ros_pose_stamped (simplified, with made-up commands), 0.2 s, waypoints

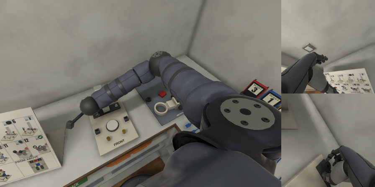R 545 -92 50, 2 -21 -98, 99 12 0, 19, tips 12 24 124, 20 71 126, 7 45 70, -10 41 63, -22 40 56. L 550 200 443, 0 0 -100, -100 0 0, 96, tips 15 12 123, 21 -106 124, 4 -106 125, -13 -107 122, -28 -104 102. Base. Head -40 50. Camera 109 -49 644, 49 -41 -77, -64 -76 0
right_pose: {position: {x: 0.5445, y: -0.0921, z: 0.0499}, orientation: {x: 0.661, y: 0.743, z: -0.072, w: 0.079}}
right_gripper: {position: 0.0194}
right_thumb: {thumb_x: 0.0120, thumb_y: 0.0236, thumb_z: 0.1240}
right_index: {index_x: 0.0197, index_y: 0.0714, index_z: 0.1257}
right_middle: {middle_x: 0.0067, middle_y: 0.0446, middle_z: 0.0695}
right_ring: {ring_x: -0.0099, ring_y: 0.0407, ring_z: 0.0626}
right_little: {little_x: -0.0220, little_y: 0.0403, little_z: 0.0563}
left_pose: {position: {x: 0.5500, y: 0.2003, z: 0.4433}, orientation: {x: 0.707, y: -0.707, z: 0.000, w: 0.000}}
left_gripper: {position: 0.0960}
left_thumb: {thumb_x: 0.0151, thumb_y: 0.0120, thumb_z: 0.1231}
left_index: {index_x: 0.0211, index_y: -0.1057, index_z: 0.1242}
left_middle: {middle_x: 0.0040, middle_y: -0.1062, middle_z: 0.1253}
left_ring: {ring_x: -0.0125, ring_y: -0.1069, ring_z: 0.1216}
left_little: {little_x: -0.0281, little_y: -0.1044, little_z: 0.1022}
base: {forward: 0.0000, left: 0.0000, turn_left: 0.000}
head: {pan: -0.701, tilt: 0.880}

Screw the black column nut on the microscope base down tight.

right_pose: {position: {x: 0.5439, y: -0.0932, z: 0.0500}, orientation: {x: 0.661, y: 0.743, z: -0.072, w: 0.079}}
right_gripper: {position: 0.0000}
right_thumb: {thumb_x: 0.0041, thumb_y: 0.0404, thumb_z: 0.1233}
right_index: {index_x: 0.0279, index_y: 0.0546, index_z: 0.1239}
right_middle: {middle_x: 0.0067, middle_y: 0.0446, middle_z: 0.0687}
right_ring: {ring_x: -0.0099, ring_y: 0.0408, ring_z: 0.0627}
right_little: {little_x: -0.0218, little_y: 0.0402, little_z: 0.0564}
left_pose: {position: {x: 0.5502, y: 0.2001, z: 0.4426}, orientation: {x: 0.707, y: -0.707, z: 0.000, w: 0.000}}
head: {pan: -0.700, tilt: 0.877}
